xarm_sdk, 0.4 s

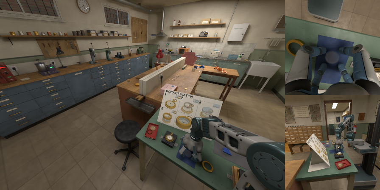R 453 193 22, 0 0 -100, 50 87 1, 60, tips 0 -40 158, 40 0 157, 0 40 158, -40 0 158. Base. Camera 11 219 658, 67 53 -52, 62 -78 0
arm.set_servo_cartesian([452.6, 193.2, 22.0, 179.7, 0.0, 150.0])
arm.set_gripper_position(319)
arm.move_thumb(0.0, -39.6, 157.6)
arm.move_index(39.6, 0.0, 157.2)
arm.move_middle(0.0, 39.5, 157.6)
arm.move_ring(-39.7, 0.0, 157.7)
base.move(0.0, 0.0, 0.0)

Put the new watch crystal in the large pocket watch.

arm.set_servo_cartesian([452.5, 193.2, 21.4, 179.6, 0.1, 150.0])
arm.set_gripper_position(270)
arm.move_thumb(0.0, -34.6, 157.6)
arm.move_index(35.6, 0.0, 157.2)
arm.move_middle(0.0, 34.5, 157.6)
arm.move_ring(-33.7, 0.0, 157.7)
